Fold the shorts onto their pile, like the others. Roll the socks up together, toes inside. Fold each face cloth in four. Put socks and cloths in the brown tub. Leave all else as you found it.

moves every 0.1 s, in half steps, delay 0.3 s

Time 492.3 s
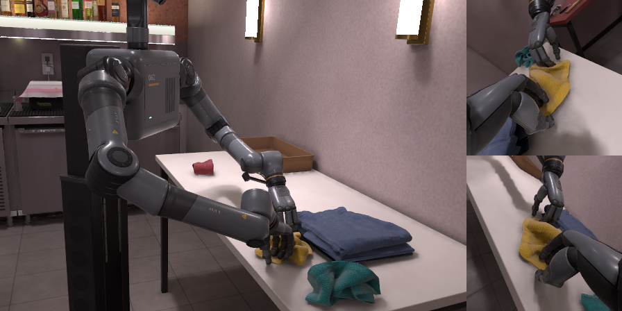C514 R530634509505600507562491578022t517528624i525566625m506566624r486567621e437562456 L537634550503600493466508594029t517476623i526430624m506430625r485429621e486575654

hold
R500506500500500500500 L500506500
hold
hold
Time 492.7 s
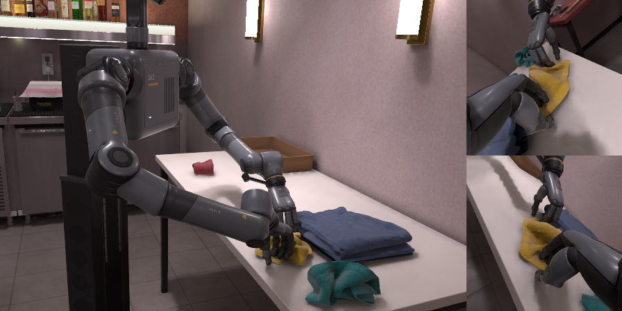C514 R530634510505600507562491578022t517528624i525566625m506566624r486567621e438562457 L537634550503600493466508594029t517476623i526430625m506430625r485429621e486575654

hold
L500504500500500500500m500499500
L501506502497500499500i500498500
Rm500501501 L501506502496500500500
L501506502497500499500
Li500498500
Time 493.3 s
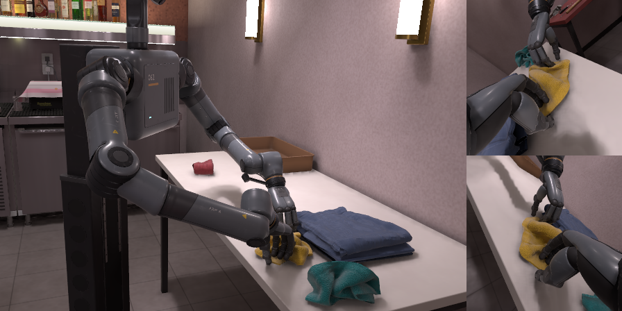C514 R530634510505600507562492578022t517528624i525566625m506566624r486567621e438562457 L537634550503600492466508594029t517476623i526431625m506430624r485429621e486576654

L500506500500500500500
hold
Lt500501500m500500501
hold
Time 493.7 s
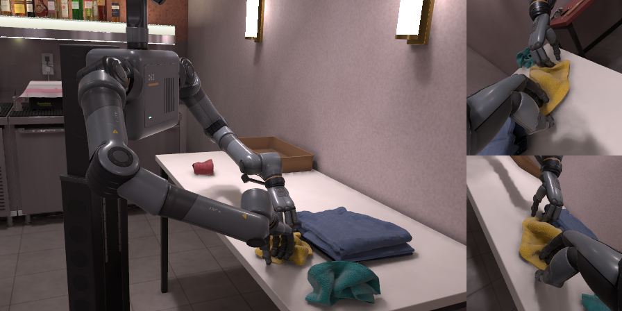C514 R530634510505600506562492578022t517528624i525566625m506566625r486567621e438562457 L537634550504599490466511593030t517476623i526430625m506430624r485429621e485576655

hold
Rt500501500i500499500m500498500r500498500 Lt500499500i500500501m500501500r500504500
Lt501492498i500504499m500502499r501506500
Rt501502500 Lt501484496i499508498m500505498
Ri500499500 Lt502480495i499511497m500506498r500504500
Rt501503499i500498499m500498499r500496500 Lt501486496
Rt501508498i500496499m500497499r501494500 Lt501488496i499508498m500505499r500502500
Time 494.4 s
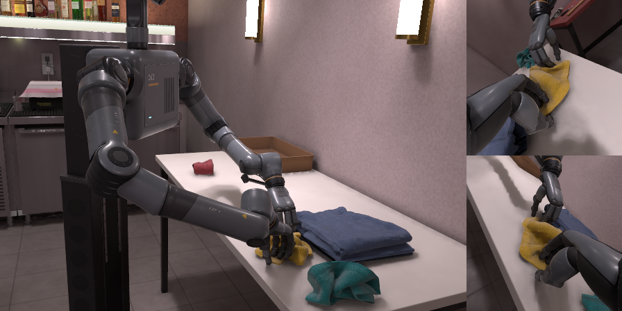C514 R530634510505600507562491578021t516528624i525565625m506565625r486565621e438562457 L537634550504599490466511593025t517473623i525431624m506431624r486433621e485576655

Rt501512497i499493499m500496499 L501506502t500494499r500503500
Rt501515496i499492498m500496499 Lt500499500i500503500m500502500
R499504498t501512497m500496499 Lt500502502i500501501m500501501r500503500
R499506498t500505499r500498500 Lt499505502r500503500
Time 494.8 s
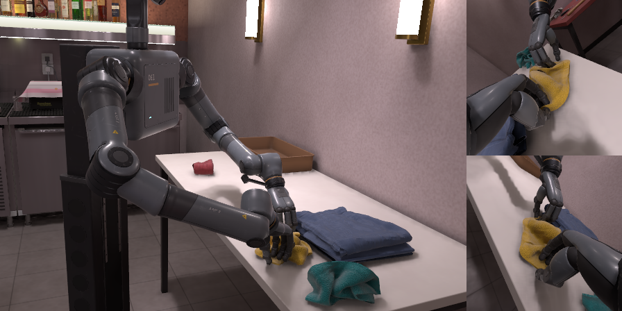C514 R530635510505600507562492578015t517532623i525563624m506563624r486561621e438562457 L537635550504599490466511593004t518458619i525439622m506437623r486437621e485576655

Rt500499501i500500501m500498500r500498500 Lt499505502i500500501
Rt499496501i500501501r500497500 Lt499504502r500502500
R499506498t499495501i500502501 Lt500504502i500499501
Rt499496502r500498500 Lt500503501m500501501r500502500
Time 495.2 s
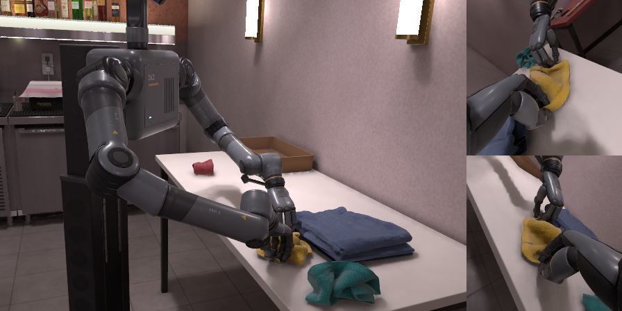C514 R530635510506600507562491578000t518542620i524557623m506560624r486559621e438562457 L537634550504599489466511593006t518461621i525439623m506437624r486440621e485576655

Rt500496502
R501508497t500497501i500502501m500500501
Ri500502501 Lt500501500
R499508498t500496501i500503501m500501501r500503500 Lt500502500i500498500m500499500r500497500
Rt499495501i500504501m500502500r499506500 Lt500504501i500497501m500498500r499494500
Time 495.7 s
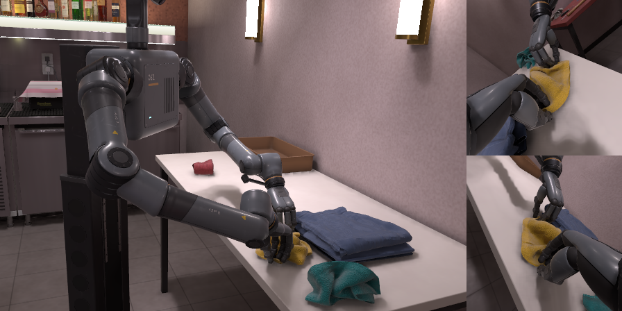C514 R530635510506600507562491578005t517537623i525558624m506560624r487555621e438562457 L537634550504599489466511593011t517466623i525440624m506438624r487443621e485576655

Rr499507500 Li500496501r499493500
Rt499494501i500504501m500503501 Li500496501m500498500
Ri500504501 Lt500502500i500495501m500498501
Rt500496502i500501501m500500501r500499500 L502506499t499500500i500497501m500500501r500501500
Rt500497501i500501500m500501500
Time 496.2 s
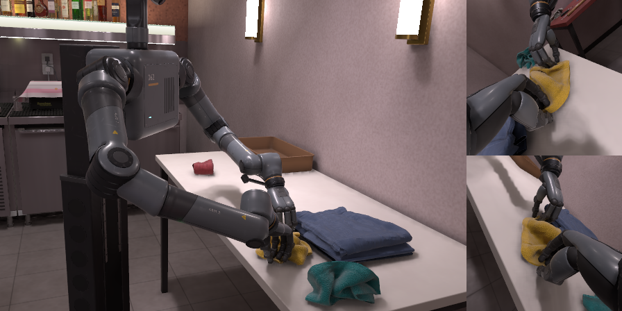C514 R530635510506600507562491578008t517536622i525560624m506561624r486561621e438562457 L537634550504599489466511593015t517469624i525439624m506437624r486437621e485576655

Rt500503500i500498500m500499500r501494500 Lt500499500
R498508496t501508497i500495498m500497499r501494500
Rt501513496i499492498m500496499 Lt501496499i500501500m500501500r500504500
Rt501514495i499492497m500495498 Lt501488497i500505499m500503499r501506500
Lt502481494i499509497m500505498
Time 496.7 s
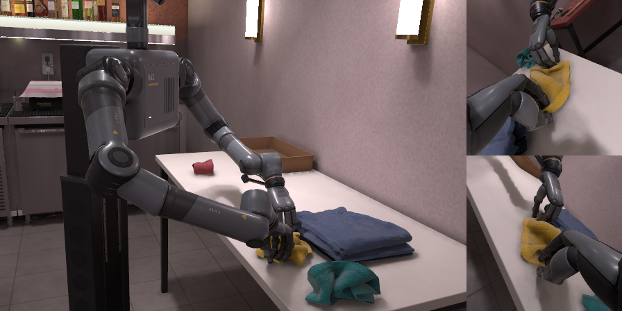C514 R530635510506600507562491578009t517536623i525560624m506561624r486559621e438562457 L537634550504599489466511593015t516469624i525438624m506437625r486437621e485576655

Rt501507497m500496499r500499500 Lt502482494i499510497m500505498
Rt501511496i499494498m500495499 Lt502485494i499510497m500505498r500502500
R501508497t501512495 Lt502485494i499510497
Rt501513495i499493498m500494498 Lm500505498
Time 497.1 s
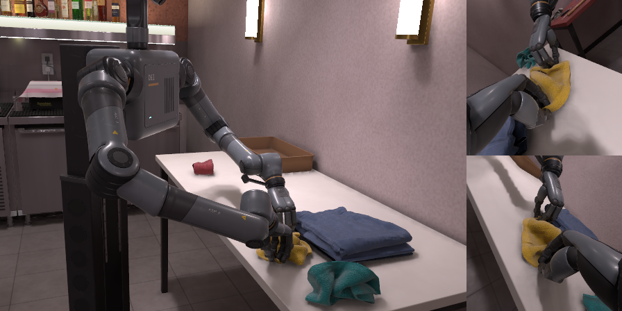C514 R530635510506600507562491578000t518543621i524555623m506560624r487555621e438562457 L537634550504599489466511593003t518460621i525441624m506440624r487443621e485576655

Rt502513494i499493497m500494498r500499500 Lt502484493i499511496m500506498r500501500
R499506498 L501508502
Rt502513494i499492497m500493498
R501508497r500499500 Lr500501500
hold
Rt502514494
hold
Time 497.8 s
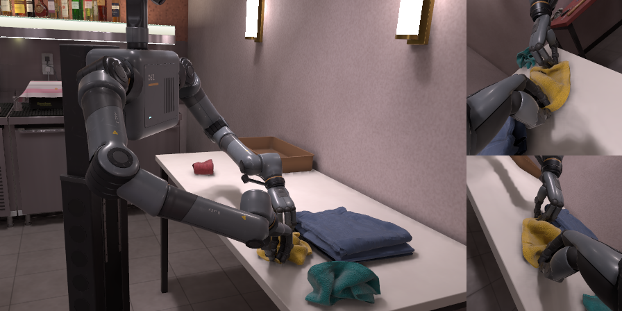C514 R530635510506600507562491578000t517544620i524553623m506559624r487554621e438562457 L537634550504599489466511593002t518460622i525441624m506441623r487445621e485576654

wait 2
R499502498r500499500 L499500503
R498494496 L499492503t502484493
R499486498500500500500m500492497 L499486503500500500500
R499480498502502499500i499491496 L497480504m500506498
R497474499504508498500 L495476503497496499500
R496472497504514498500 L493474504497492499500t502483493
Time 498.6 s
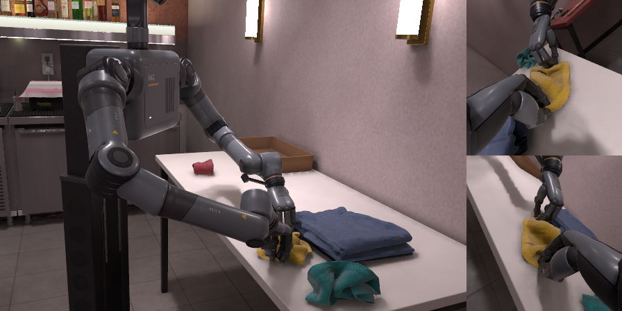C514 R530635510506600507562491578000t517545621i524553623m506559624r487553621e437562456 L537634550504599490466511593002t518460622i525441624m506441624r487445621e485576655

R494470496503516496500 L491470504497488499500i499512496
R493468495503520496500 L489468505497488499500
R490464494503520496500 L484466504496488497500
R489460492503520496500 L482462505496488497500m500506498r500501500
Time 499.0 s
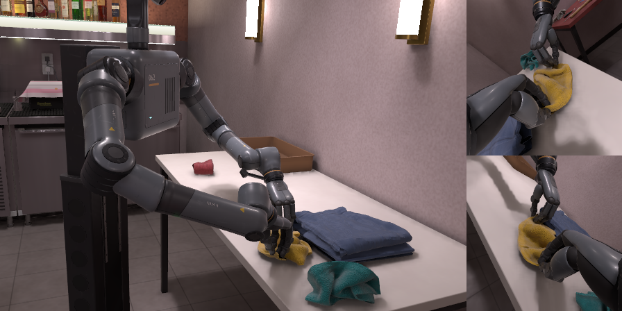C514 R529629509507599508566489574000t516545620i524553623m506559625r487552621e435559454 L536629551505599488463512592002t518460622i525441624m506441624r487445621e483575657

R487458488505520497500 L480460505497488499500
R487458488505518497500 L482460505497488499500
R492474493502512499500 L487476502
R499492498
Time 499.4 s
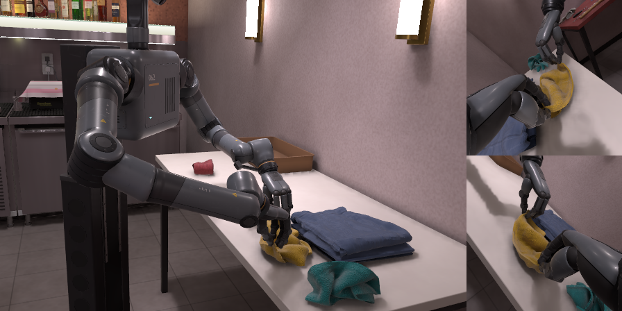C514 R528621508511599509576486563000t516545620i524553623m506559625r487552621e431553449 L533621552507599486455515588002t517460622i525442624m506441624r487445621e477577659

R503500501500500500500
L503500501
hold
hold
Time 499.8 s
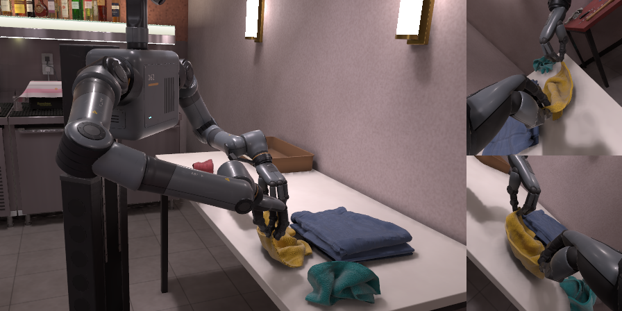C514 R526616506513599510582483555000t516545620i524553623m506559625r487552621e427548447 L530616552508599485450517585002t517460622i525442624m506442624r487446621e474578660

hold
R501496497504506494500 L503496501499498498500
R502490495507512487500 L506490504
R499488494508512485500 L506486504496496497500
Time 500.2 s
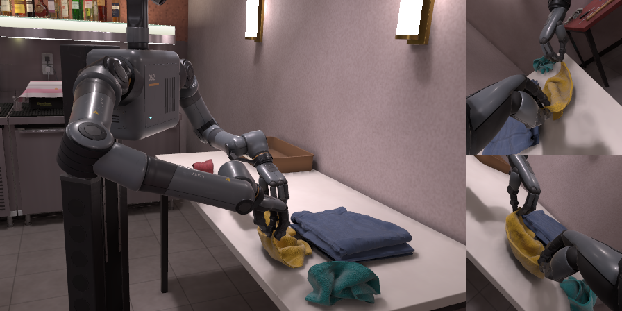C514 R526616506514599510581483556000t516545620i524553623m506559625r487552621e427548447 L531615553508599486450516585002t517460622i525442624m506442624r487446621e475578660

R500488496508512485500 L506486504
R498488496508512485500 L506488504497496499500
R498488496508510485500 L508486503496496497500
R499488498507508483500e473512505 L508486503
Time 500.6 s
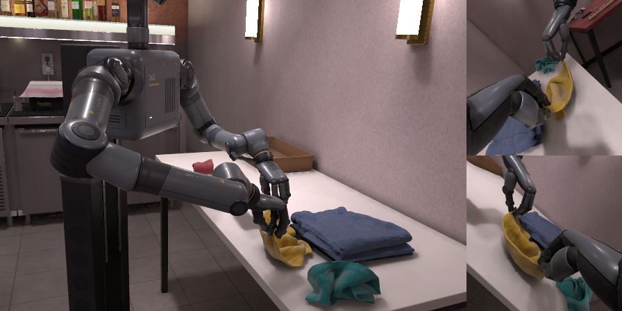C514 R527614506520597512583477550000t516545620i524553623m506559625r487552621e424548446 L532614553509598485449518584002t517460622i525442624m506442624r487446621e474577660

R500488500509508482500e465526511 L507486505496496497500
R500486500509508482500e461534515 L509486504496496497500
R499484498507508483500e461536520 L509484504496496497500
R499484498507508483500e457544526 L513480503496494497500
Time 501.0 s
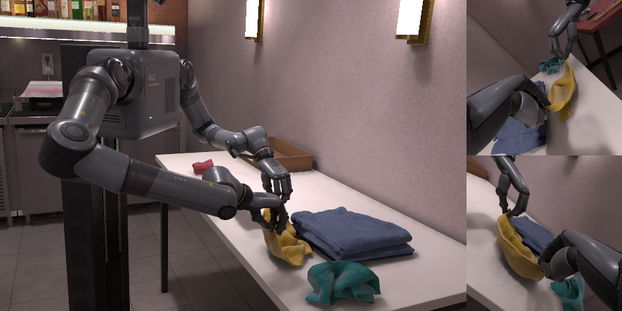C514 R527611505534593516583462541000t516545620i524553623m506559625r487552621e418549446 L534611554511598483447521582002t517460622i525442624m506442624r487446621e474577661

R500482500507510483500e454552534 L513480504496492497500
R502478499505512484500e464538527 L515476504496492497500t503482493
R503472501505512484500e485504505 L515472504496492497500
R504470504505514488500e523448466 L518472504496492497500
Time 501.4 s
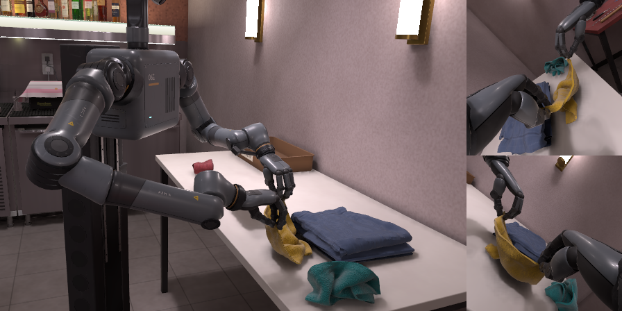C514 R527608505545587519580451535000t516545620i524553623m506559625r487552621e409557450 L535608554514597480445524580002t517460622i525442624m506441624r487446621e473577661

R506470499502518495500e544422453 L521470505496492496500i499513495m500507497
R510474488499522498500e536440469 L522466504496490496500r500501500
R511468495501520497500 L521464503496490496500
R504478498499512498500 L512476501
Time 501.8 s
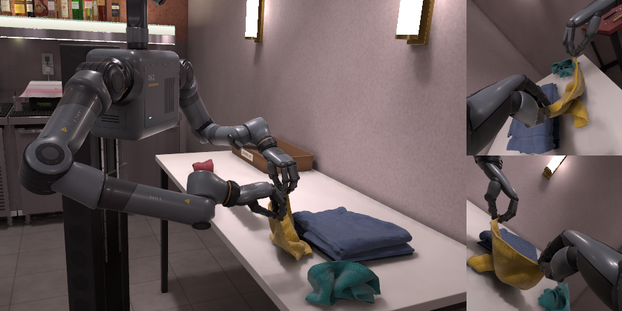C514 R528601506558579519576439524000t516546620i524553623m506560625r487552621e407557450 L539601555517596478440527576002t517459622i525441624m506441625r487446621e473578660

L504490500499498498500
R500498500500502500500
L500502500
hold
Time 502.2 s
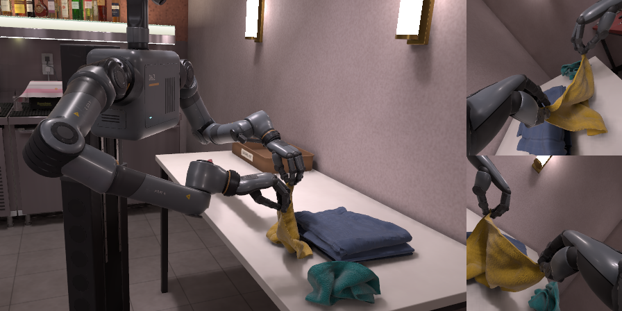C514 R530595504561579511578438514000t516546620i524553623m506559625r487552621e413548446 L544595556521595477437531571002t516459622i525441624m506441625r487447621e474578659

hold
hold
L498498501
hold
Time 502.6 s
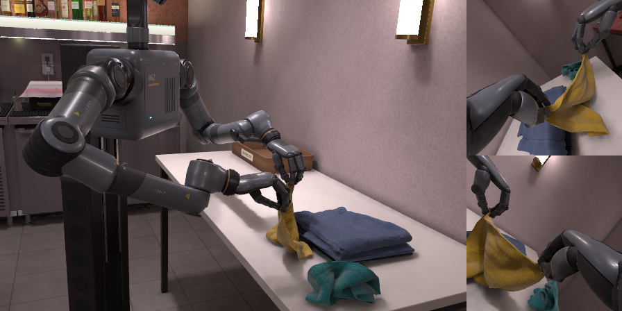C514 R530595504561579510578439513000t516546620i524553623m506559625r487552621e413547446 L544595556521595477437531571002t516459622i525441624m506441625r487447621e474579659

hold
hold
R509474500499504507500 L512476501501496502500
R517450498498506514500 L524452499502492504500
R521440496498508519500 L529442499502490504500
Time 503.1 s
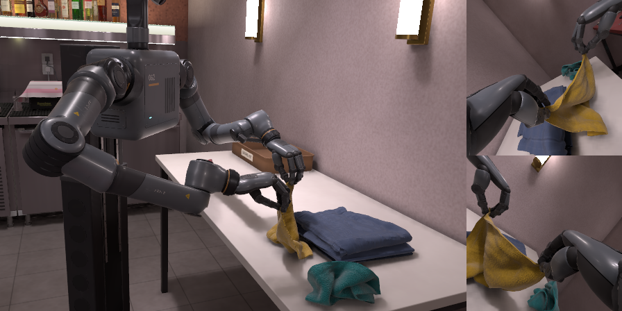C514 R530595504561579510578438513000t516546620i524553623m506559625r487552621e413547446 L544595556521595477437532571002t516459622i525441624m506441625r487447621e473579659

R521442496498510519500 L529442499502490504500
R518442495498510519500 L527442500504490503500
R516440496498508519500 L524442499503490501500
R516440496498506519500 L521440498504492503500
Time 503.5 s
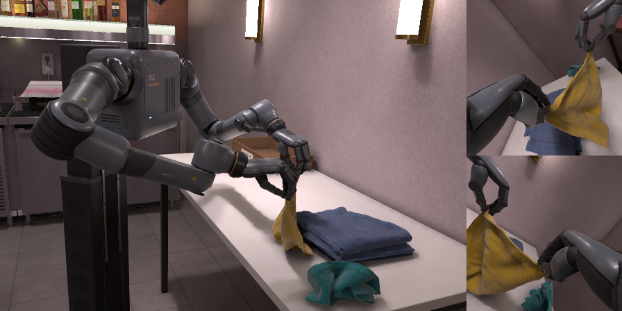C514 R533585503553585507584447510000t516546620i524553623m506559625r487552621e419538443 L549585556520596479432529567002t516459622i525441624m506441625r487447621e479577657

R518440495497504517500 L521440498502494504500
R519440497499504516500e527442500 L523440497502496504500
R519440497499502516500 L521440498504496503500
R518438495499502516500 L520440499504496503500
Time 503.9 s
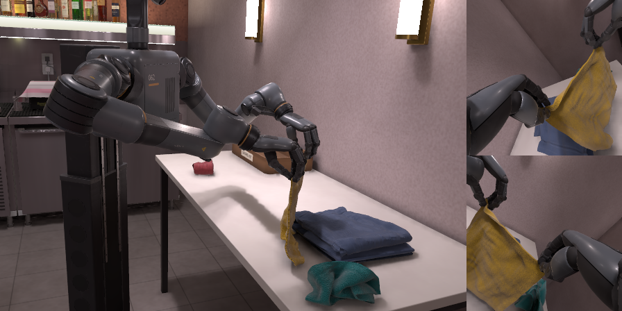C514 R536574502542591504590458506000t516546620i524553623m506559625r487552621e426526441 L553574556520596482428527564002t516459622i525441624m506441625r487447621e489574652

R518438495499504516500 L519440497502496504500
R519438497499504516500 L518438495502496504500
R519444497499502516500 L516442496504496503500
R511464499 L508464498
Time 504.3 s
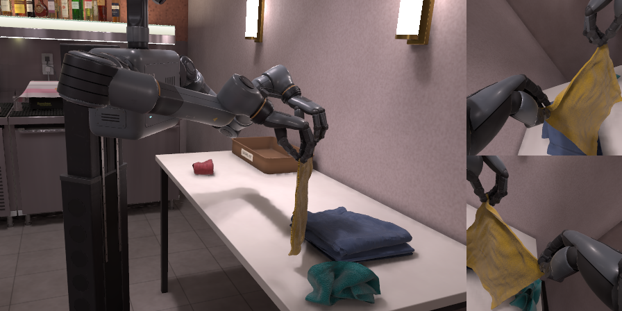C514 R541559502530595502595470505000t516546620i524553623m506559625r487552621e432515442 L558560555518597485425523562002t516460622i525441624m506441625r487447621e499569647

L502488499501498502500
L498498501
R497500499500500500500
hold
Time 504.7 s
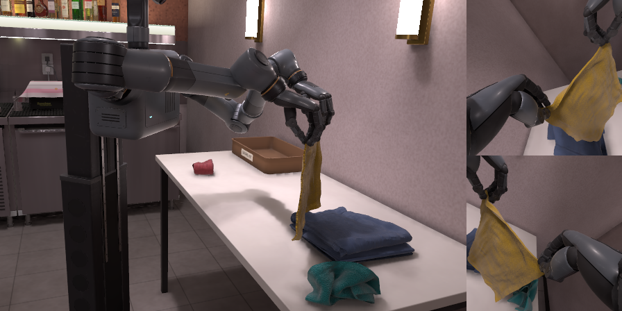C514 R543550501521598501598479504000t516546620i524553623m506559625r487552621e437508444 L561550555516598487423520561002t516460622i525442624m506441625r487447621e507563642

hold
hold
R500500500
hold
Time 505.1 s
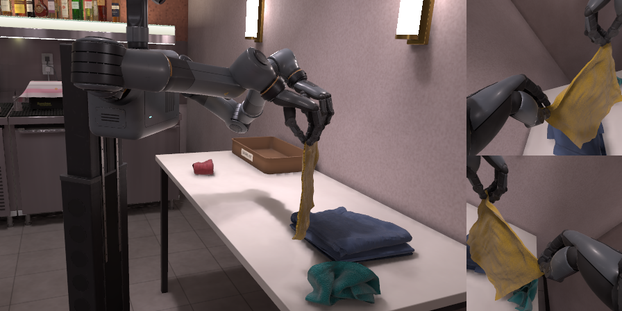C514 R543550501521598501598479504000t516546620i524553623m506559625r487552621e436508444 L561550555516598488423520560002t516460622i525442624m506441625r487447621e507563642

hold
hold
hold
hold
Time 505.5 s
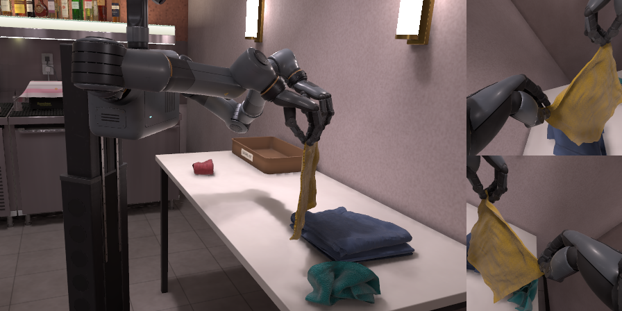C514 R543550501521598501598479504000t516546620i524553623m506559625r487552621e436508444 L561550555516598488423520560002t516460622i525442624m506441625r487447621e507563642

hold
hold
hold
hold
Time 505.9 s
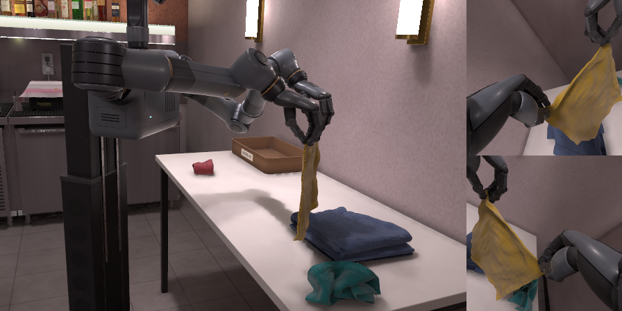C514 R543550501521598501598479504000t516546620i524553623m506559625r487552621e437508444 L561550555516598488423520560002t516460622i525442624m506441625r487447621e507563642

hold
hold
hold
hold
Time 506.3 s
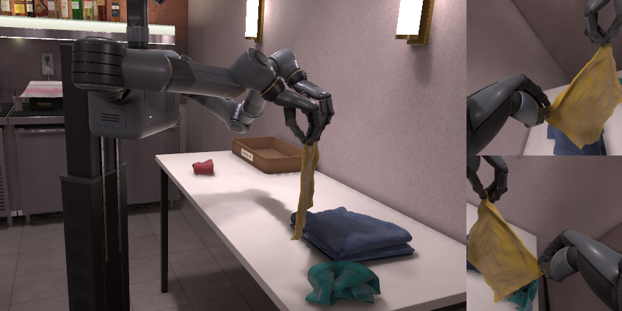C514 R543550501521598501598479504000t516546620i524553623m506559625r487552621e437508444 L561550555516598488423520560002t516460622i525442624m506441625r487447621e507563642

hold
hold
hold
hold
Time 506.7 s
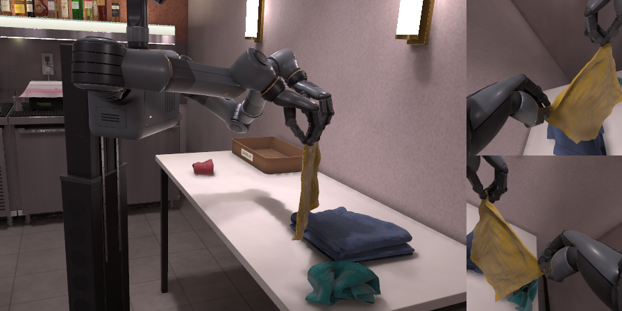C514 R543550501521598501598479504000t516546620i524553623m506559625r487552621e437508444 L561550555516598488423520560002t516460622i525442624m506441625r487447621e507563642

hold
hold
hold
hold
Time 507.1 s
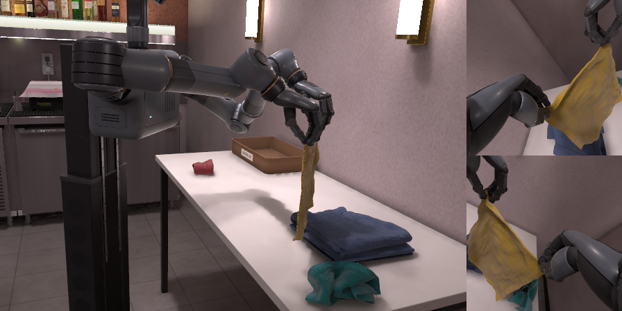C514 R543550501521598501598479504000t516546620i524553623m506559625r487552621e437508444 L561550555516598488423520560002t516460622i525442624m506441625r487447621e507563642

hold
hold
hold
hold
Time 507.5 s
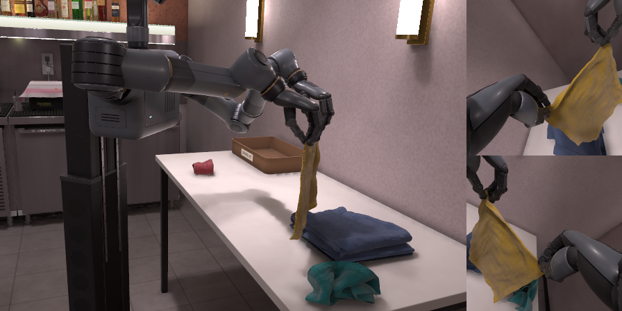C514 R543550501521598501598479504000t516546620i524553623m506559625r487552621e437508444 L561550555516598488423520560002t516460622i525442624m506441625r487447621e507563642

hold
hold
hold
R499500498 L499500498 B500500502
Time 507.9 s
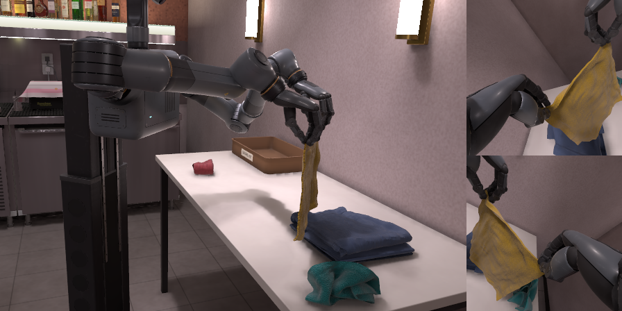C514 R543550501521598501598479504000t516546620i524553623m506559625r487552621e437508444 L561550555516598488423520560002t516460622i525442624m506441625r487447621e507563642

B500500507
B500500516
B500500527
R500498504 L501500506 B500500537
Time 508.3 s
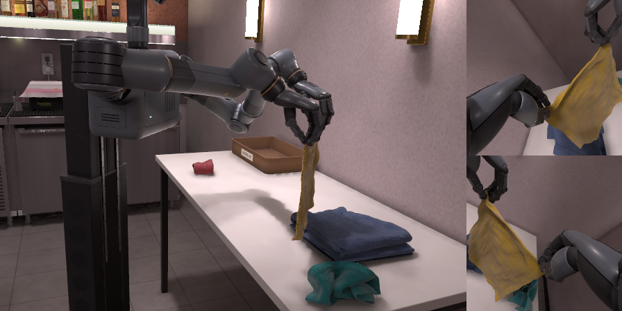C514 R543550501521598501598479504000t516546620i524553623m506559625r487552621e437508444 L561550555516598488423520560002t516460622i525442624m506441625r487447621e507563642

R501498506 B500500545
B500500553
R501500502 B501500560
B501500566
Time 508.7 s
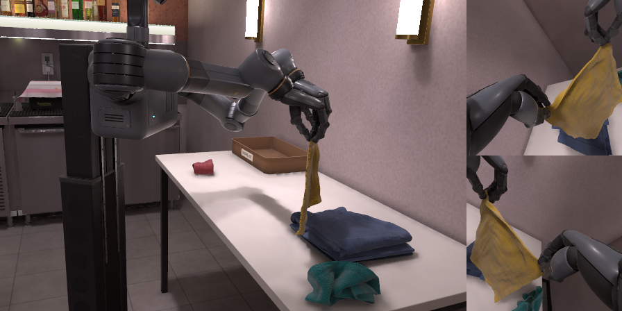C514 R549550512521598503597479512000t516546620i524553623m506559625r487552621e445508445 L562550568517598489418520553002t516460622i525442624m506441625r487447621e501563648

L501500502 B501500571
B500500576
R499498503 B501500579
B501500581
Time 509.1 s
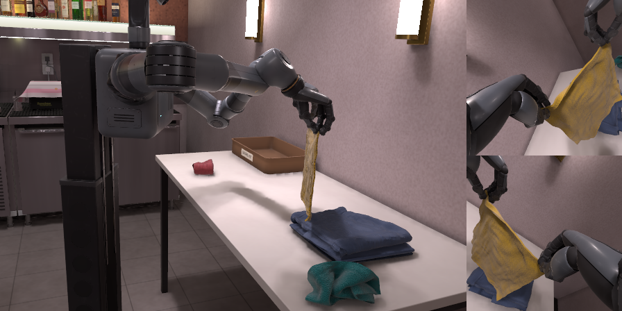C514 R558550538520598507593479530000t516546620i524553623m506559625r487552621e468508453 L560550595519598492409520537002t515460622i525442624m506441625r487447621e487563662

L498498501 B501500582
B501500582
B501500578
B501500576
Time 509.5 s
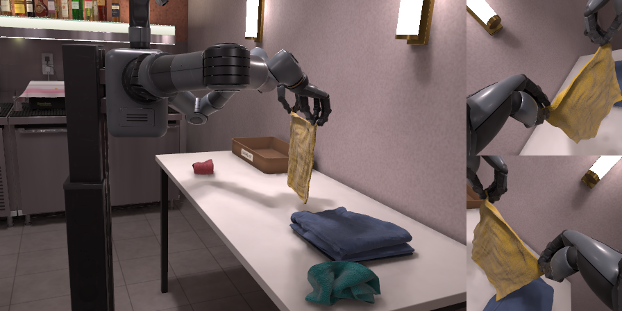C514 R562550569518598511585479548000t516546620i524553623m506559625r487552621e494508468 L552550625520598496404520518002t515460622i525442624m506441625r487447621e464563677

B501499571
B501499567
B501499560
B501499552
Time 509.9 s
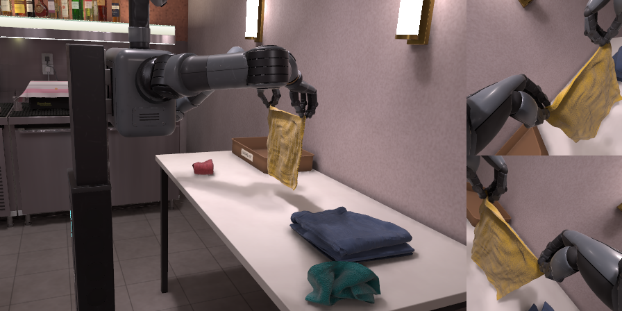C514 R557550608515598515569479569000t516546620i524553623m506558625r487552621e516508490 L534550659520598502402520491002t515460622i524442624m506441625r487447621e437563685

R501500497 L501500497 B501499544
R500500496 B501499536
B501499527
L501498497 B501499517
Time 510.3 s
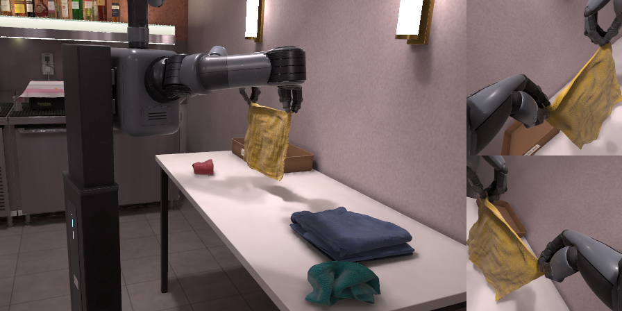C514 R549550632512598517556479580000t516546620i524553623m506558625r487552621e530508510 L517550678520598505405520475001t514460622i524442624m506441625r487447621e416563687

R503500496
hold
hold
hold
